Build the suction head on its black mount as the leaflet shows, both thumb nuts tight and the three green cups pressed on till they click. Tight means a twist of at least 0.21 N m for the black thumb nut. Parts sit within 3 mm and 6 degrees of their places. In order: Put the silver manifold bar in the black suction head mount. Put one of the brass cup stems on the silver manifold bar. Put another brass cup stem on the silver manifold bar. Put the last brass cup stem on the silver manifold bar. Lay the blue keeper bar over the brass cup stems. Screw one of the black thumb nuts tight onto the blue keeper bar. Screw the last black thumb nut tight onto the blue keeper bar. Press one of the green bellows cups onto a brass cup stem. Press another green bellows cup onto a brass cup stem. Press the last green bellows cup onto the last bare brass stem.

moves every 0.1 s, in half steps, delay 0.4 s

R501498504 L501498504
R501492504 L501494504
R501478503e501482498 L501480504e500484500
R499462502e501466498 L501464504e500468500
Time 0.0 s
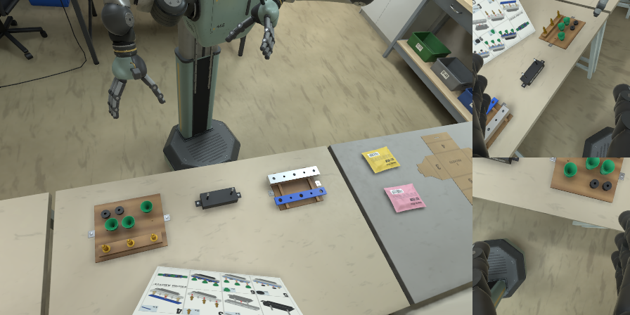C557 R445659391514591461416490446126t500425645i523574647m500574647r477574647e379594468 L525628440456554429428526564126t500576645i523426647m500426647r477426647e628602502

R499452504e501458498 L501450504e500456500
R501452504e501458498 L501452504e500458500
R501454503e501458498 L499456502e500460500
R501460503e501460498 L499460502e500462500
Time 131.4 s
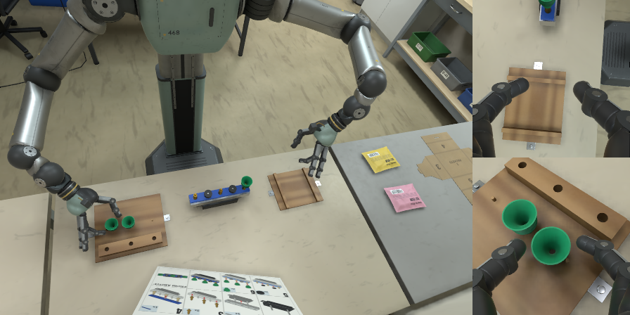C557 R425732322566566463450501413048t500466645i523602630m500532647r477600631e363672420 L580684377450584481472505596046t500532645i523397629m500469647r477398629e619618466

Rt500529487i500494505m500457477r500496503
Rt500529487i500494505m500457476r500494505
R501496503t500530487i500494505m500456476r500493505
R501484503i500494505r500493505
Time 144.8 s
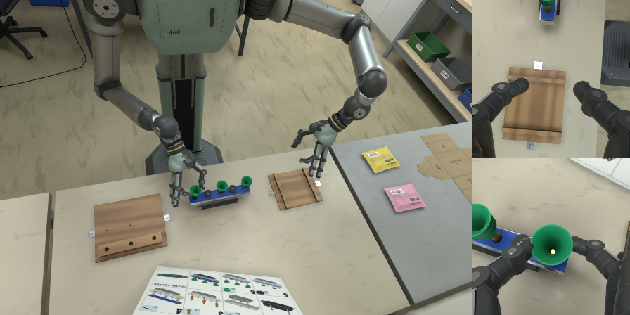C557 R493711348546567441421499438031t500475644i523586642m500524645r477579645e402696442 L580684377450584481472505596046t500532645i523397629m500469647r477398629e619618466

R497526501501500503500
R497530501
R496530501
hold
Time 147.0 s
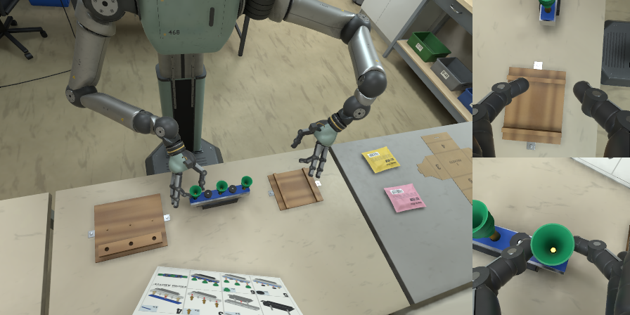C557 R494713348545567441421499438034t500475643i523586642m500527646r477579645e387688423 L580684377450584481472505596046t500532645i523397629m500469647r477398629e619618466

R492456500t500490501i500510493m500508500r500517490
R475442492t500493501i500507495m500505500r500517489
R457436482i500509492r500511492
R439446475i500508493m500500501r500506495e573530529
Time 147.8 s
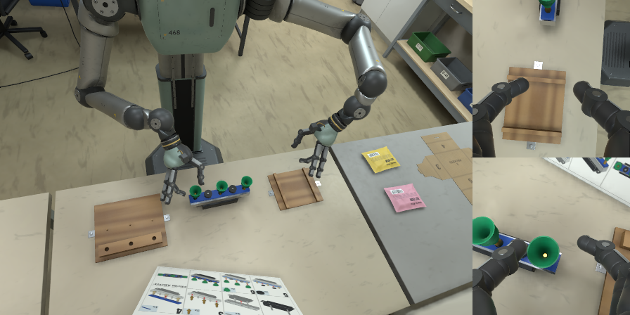C557 R488699345545566440421499438052t500465644i523596635m500535646r477597634e398693429 L580684377450584480472505596046t500532645i523397629m500469647r477398629e619618466

R412458460i500504497r500502498e450460446
R430466470
R455478482500498500500
R476486488r500503498
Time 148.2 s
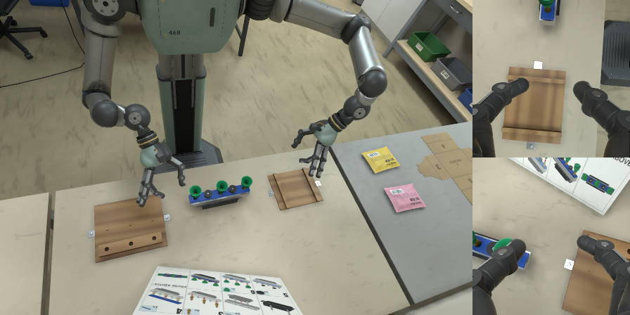C557 R470690337545566440421498439053t500464645i523600632m500535647r477598634e390687417 L580684377450584481472505596046t500532645i523397629m500469647r477398629e619618466

hold
Rr500504497
Rr500505496
hold
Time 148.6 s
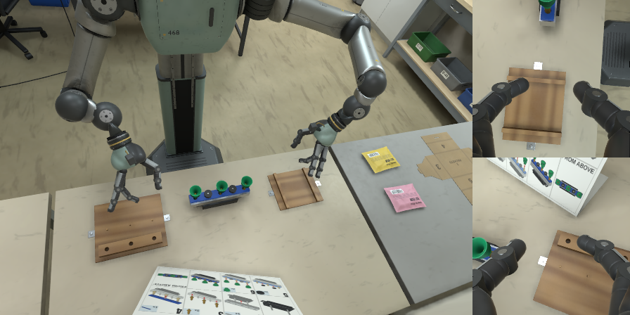C557 R457684331546566441421499438052t500464645i523602630m500535647r477596635e385683413 L580684377450584481472505596046t500532645i523397629m500469647r477398629e619618466

hold
hold
hold
hold
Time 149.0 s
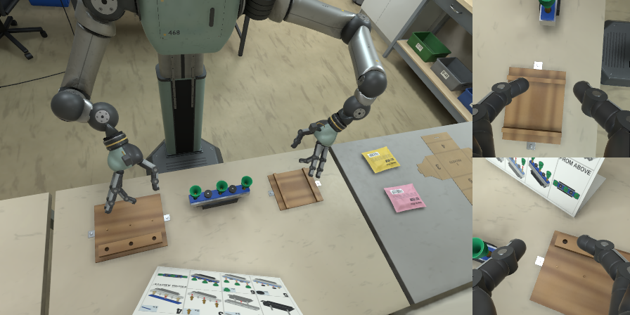C557 R457684331546566441421499438052t500464645i523601630m500535647r477601631e385683413 L580684377450584481472505596046t500532645i523397629m500469647r477398629e619618466

hold
hold
hold
hold
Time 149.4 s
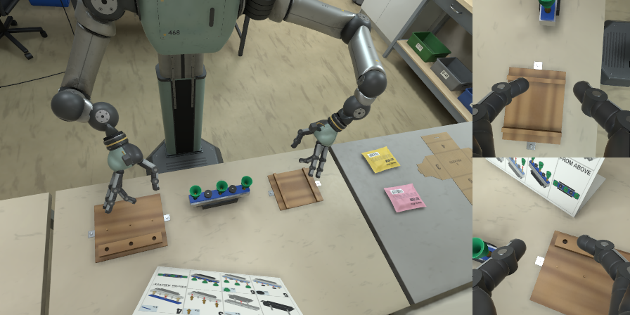C557 R457684331546566441421499438052t500464645i523601630m500535647r477602629e385683413 L580684377450584481472505596046t500532645i523397629m500469647r477398629e619618466

hold
hold
hold
hold
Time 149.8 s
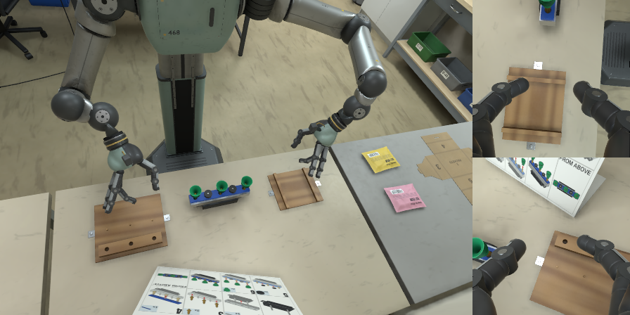C557 R457684331546566441421499438052t500464645i523601630m500535647r477603629e385683413 L580684377450584481472505596046t500532645i523397629m500469647r477398629e619618466

done
